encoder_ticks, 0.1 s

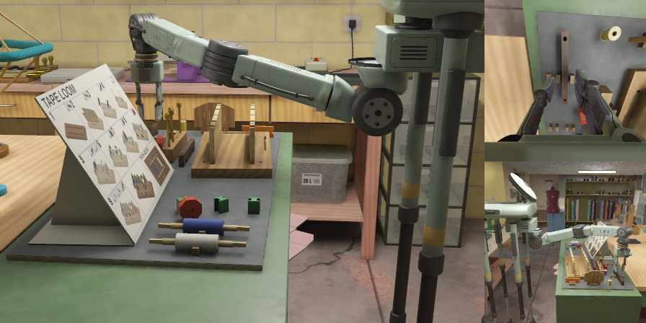R joints 1 105 91 49 77 99 37, 824 -290 950, -1 0 -100, -100 -5 1, 35. Torso joints 618. Base. Camera 400 1306 1306, 9 -95 -29, -100 -10 0
2057,3248,3088,2601,2926,3180,2468,35,618,0,0,2048

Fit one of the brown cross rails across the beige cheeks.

2049,3236,3092,2620,2932,3162,2459,35,618,0,0,2048
